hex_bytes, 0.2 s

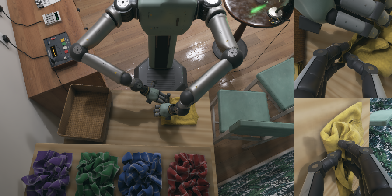R 79 1202 458, 72 67 -21, 64 -75 -18, 0, tips 0 -10 146, 23 -2 146, 0 8 149, -23 1 146. L 34 1158 381, -49 84 20, 87 50 2, 0, tips 0 8 145, 23 3 145, 0 -9 149, -23 -1 145. Base. Camera 2008, -2 93 38, 100 3 0

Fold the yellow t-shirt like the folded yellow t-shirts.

8058077F380A7F57F4FFA8008187F48008008008007F27FB8007F07FF8017FC7F4800800800FFF800800800800800800800800800800800800800800800
